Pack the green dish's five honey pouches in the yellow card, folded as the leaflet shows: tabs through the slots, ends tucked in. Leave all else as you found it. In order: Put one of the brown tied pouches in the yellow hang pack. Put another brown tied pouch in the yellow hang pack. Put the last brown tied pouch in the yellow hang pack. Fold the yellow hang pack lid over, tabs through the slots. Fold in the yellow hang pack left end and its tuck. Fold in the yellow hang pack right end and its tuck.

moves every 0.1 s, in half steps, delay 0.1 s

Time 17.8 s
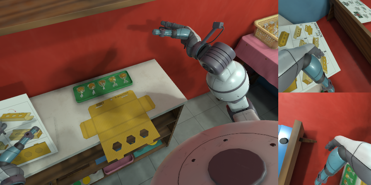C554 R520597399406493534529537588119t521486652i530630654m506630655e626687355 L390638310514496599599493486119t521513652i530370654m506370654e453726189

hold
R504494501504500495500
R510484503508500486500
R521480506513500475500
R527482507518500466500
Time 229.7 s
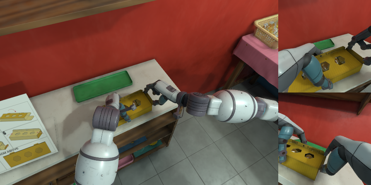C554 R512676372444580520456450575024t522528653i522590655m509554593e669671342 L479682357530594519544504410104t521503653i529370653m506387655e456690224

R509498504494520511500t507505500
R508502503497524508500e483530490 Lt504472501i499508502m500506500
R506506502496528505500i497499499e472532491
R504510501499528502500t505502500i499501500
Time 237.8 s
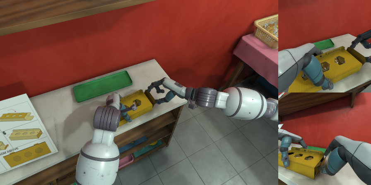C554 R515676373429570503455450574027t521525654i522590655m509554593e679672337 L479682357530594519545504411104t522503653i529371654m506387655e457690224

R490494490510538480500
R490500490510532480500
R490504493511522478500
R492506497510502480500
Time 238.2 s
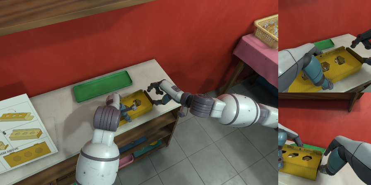C554 R514676372441578523465450579026t521526653i522590655m509554593e668678338 L479682357530594519545504411104t521503653i530371654m506387655e457690224

R493508500509482482500
R496506505508466486500
R496504505506458489500e538434523
R495500506505454494500
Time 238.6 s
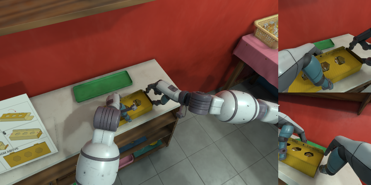C554 R513677372446582517445450567026t522526653i522590655m509554593e671669342 L479682357530594519545504411104t521503653i530371654m506387655e457690224

R494496505504452495500
R494500505501454498500
R492502507499458502500
R492508507497468500500e506434522
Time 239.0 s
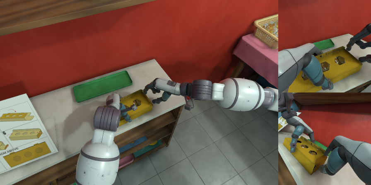C554 R512677372445583502426450545026t522526653i522591655m509554593e675655347 L479682357530594519545504411104t521503653i530371654m506387655e457690224

R494510505497480500500e500450517
R496512502497490500500
R497514500
R497514500498498499500
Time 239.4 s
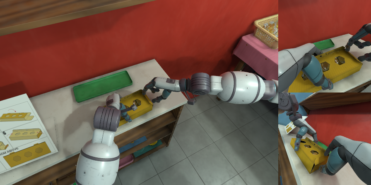C554 R511678373444583497423449538026t522526653i522590655m509554593e675648349 L479682357530594519545504411104t521503653i530371654m506387655e457690224

hold
hold
R497516500
R497518500498498499500
R497522500
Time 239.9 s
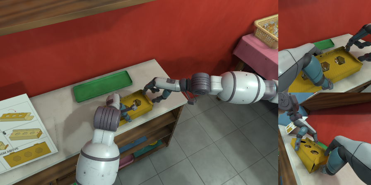C554 R512678373444583497423449538026t522526653i522591655m509554593e676648349 L479682357530594519545504411104t521503653i530371654m506387655e457690224

R499524502498498496500
R499524502
R499524504496498495500i500497500
hold
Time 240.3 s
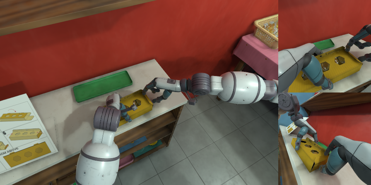C554 R512678373443582496423448536027t522526653i522593655m509554593e676647349 L479682357530594519545504411104t521503653i530371654m506387655e457690224

Ri499495499
hold
hold
Ri500495500
hold
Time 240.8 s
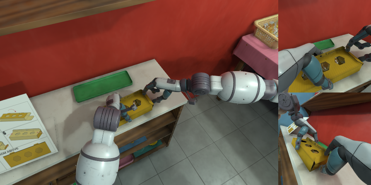C554 R512679373443582496422448536027t522526653i522592654m509554593e676647349 L479682357530594519545504411104t521503653i530371654m506387655e457690224

R500518503498504496500
R505520504498506496500i500494500
R508522503496508495500
R508522503496512495500
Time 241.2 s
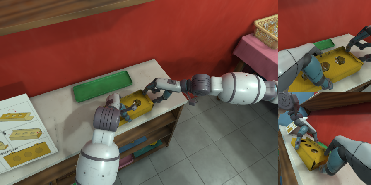C554 R513680373443582497424448538027t522526653i522593655m509554593e677649348 L479682357530594519545504411104t521503653i530371654m506387655e457690224

R508520503496516495500i500492499
R508520503498518496500
R506518502498520496500
R506516499498522496500i500494499
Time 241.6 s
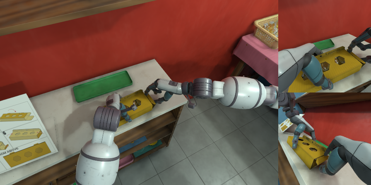C554 R514681374443582502427449546026t522526653i522590655m509554593e678655346 L479682357530594519545504411104t521503653i530371654m506387655e457690224

R504516498498522496500 Lt500471500
R501514498500520497500i500494499
R498504499501514498500
Ri499499500
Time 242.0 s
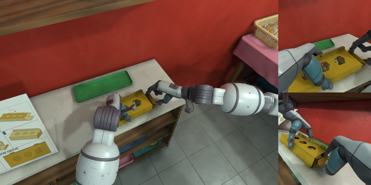C554 R515683374445583510434450556024t521526653i522586654m509554593e677664342 L479682357530594519545504411104t521503653i530371654m506387655e457690224

hold
Ri499501500
Ri499502500
Ri499503500
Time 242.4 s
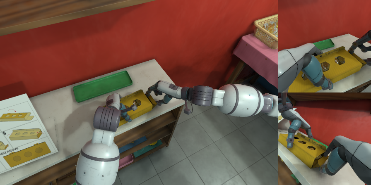C554 R515683374446583510434450556024t521526654i522586654m509554593e676665342 L479682357530594519545504411104t521503653i530371654m506387655e457690224

hold
Ri499503500
hold
Ri499502500
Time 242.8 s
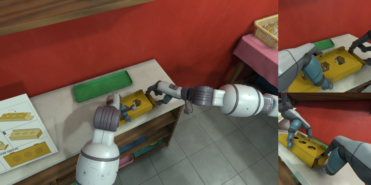C554 R515683374446583510434450556026t522526653i522589654m509554593e676665342 L479682357530594519545504411104t521503653i530371654m506387655e457690224

hold
Ri499501500
hold
R500502500500502500500
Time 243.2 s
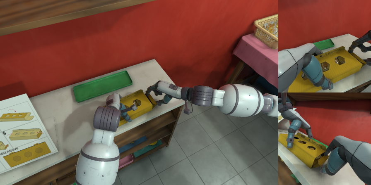C554 R515683374446583510434450556026t522526653i522591655m509554593e676665342 L479682357530594519545504411104t521503653i530371654m506387655e457690224

R497502498500512500500
R495502494498522499500i499500500e479532492
R493502492498526499500e472538491
R493500492500526500500i499499500e469538491
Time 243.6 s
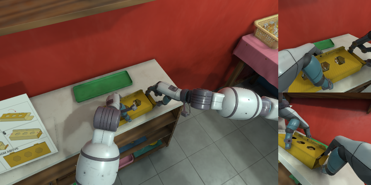C554 R515682373447583516442450564027t521526653i522592655m509554593e673670340 L479682357530594519545504411104t521503653i530371654m506387655e457690223

R492502494501522498500i499498500
R494500495501520498500
R494500498500516500500
R494502498500512500500i499497499
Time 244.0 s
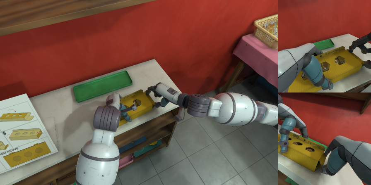C554 R514682372450583524451450571027t520526653i522592655m509554593e668676339 L479682357530594519545504411104t521503653i530371654m506387655e457690224

hold
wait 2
Rt502501500i499497500
Rt503501499
R496502499498502499500
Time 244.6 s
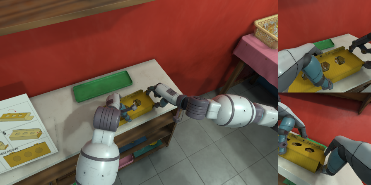C554 R514682372450583525453450572027t520525653i522591655m509554593e667677339 L479682357530594519545504411104t521503653i530371654m506387655e457690224

R494498498498504499500
R492494501t504501500
R489488504i499497499
R492484507
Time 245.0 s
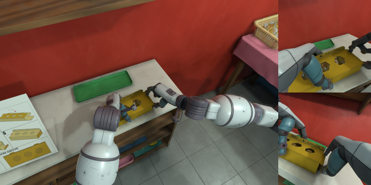C554 R513681372451583526453450573028t521524653i522590655m509554593e665677339 L479682357530594519544504411104t521503653i530371654m506387655e457690224

R494480505t504504500i499500500
R496482502499498502500i499502500
R496484499499496502500t505505500i500502500
R494488498500494500500t505505500i500501500
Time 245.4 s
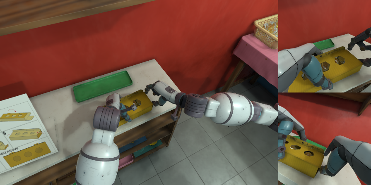C554 R512678373451583525453450573028t521524653i522589654m509554593e664676340 L479682357530594519544504411104t521503653i530371654m506387655e457690223

R491490496500494500500
R488492496
R489496494
R492498497t503503500
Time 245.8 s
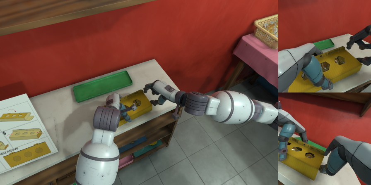C554 R510676372450583524450450571026t521526653i522590654m509554593e663675341 L479682357530594519544504410104t521503653i530371654m506387655e457690224

R494498498
hold
Rt505504500
Lt502471501
hold
Rt506504500 Lt502469501
R502500501 Lt503457499i500516504m500511499
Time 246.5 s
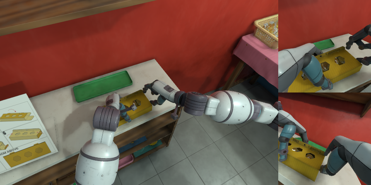C554 R510676372450583524450450571027t520525653i522590654m509554593e663675341 L479682357530594519544504410104t521503653i530371654m506387655e456690224

R508498506499498502500e513488502
R512498507499496502500t506504500 Lt501480501i500507502m500505499
R516496509500496500500 Lt500501500i500499500m500499500
R517494510t502502499 Li500498499
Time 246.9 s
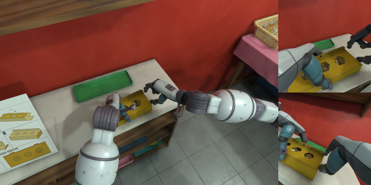C554 R512676372449583522449450570024t525528654i522590654m509554593e665673342 L479682357530594519544504410104t521504653i530372654m506387655e456690224

R519488512500498500500t497499500 L503506500i500498499m500499500
R522480501t496497500 Lt500499500i500498499m500499500
R527474488t496497500 L503504500t500500501i500496498m500497500
R531468473 Lt500504500i500492496m500493500
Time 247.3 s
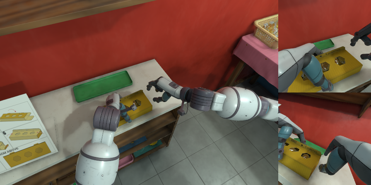C554 R516673373449583522448450569025t523527653i522590654m509554593e670670342 L479682357530594519544504410108t521507652i530371654m506386655e457690224

R533466463e530478500 Lt501508499i500490494m500487500
R534464455e530476500 Lt501511497i500488491m500485498
R534462455 L500498500t501509496i500487489m500486496
R534462455 L500482500t500506496i500491493m500490496
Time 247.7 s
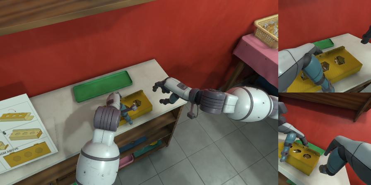C554 R523665366449583522448450569026t522526653i522590654m509554593e676666341 L479683357530594519544504410119t522517651i530361647m506370654e457690224

R535464457 L500462500t500503498i500496499
R535464457 L501442496t501502499i500501502
R535464457e526472499 L503432490t500501500i500503503
R524472468 L512434474i500503502
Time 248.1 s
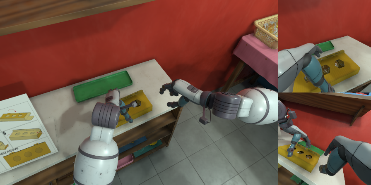C554 R530658357449583522448450569026t522526653i522590654m509554593e681663341 L479674356530594519544504410119t522521648i530355644m506363650e455687226

R509488484 L521442456i500503502
L528454436i500503502
L532458424i500503502e480492470
R500500500 L538460416i500503502e480492467
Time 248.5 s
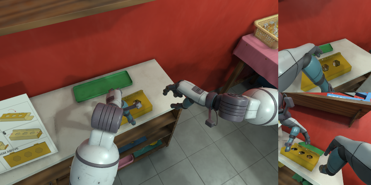C554 R533655354449583522448450569026t522526653i522590654m509554593e684660341 L485662344529594519544505410119t521521648i529359647m506363650e452684224

L540460415i501503502
L540462415i501503502
L537460418
L527472441
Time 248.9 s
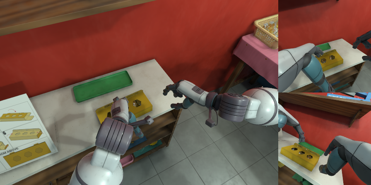C554 R533655353449583522448450569026t522526653i522590654m509554593e684660341 L492654329529594520544505410119t521521648i530362649m506363650e449683219

L513488472
hold
hold
hold
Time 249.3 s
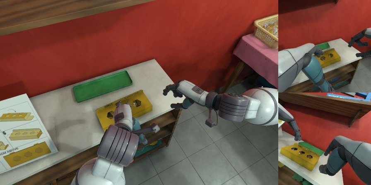C554 R533655354449583522448450569026t522526653i522590654m509554593e684660341 L495652323529594519544504410119t521521648i530363649m506363650e448682217

hold
hold
L500500500
hold
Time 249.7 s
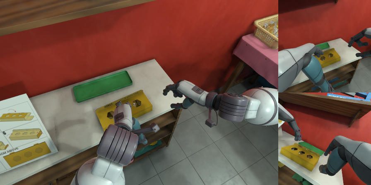C554 R533655353449583522448450569026t522526653i522590654m509554593e684660341 L495652323530594519544504410119t521521648i530363649m506363650e448682217

hold
hold
hold
hold
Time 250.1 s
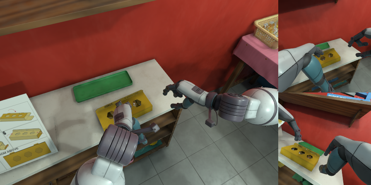C554 R533655353449583522448450569026t522526653i522590654m509554593e684660341 L495652323530594519544504410119t521521648i530363649m506363650e448682217

done
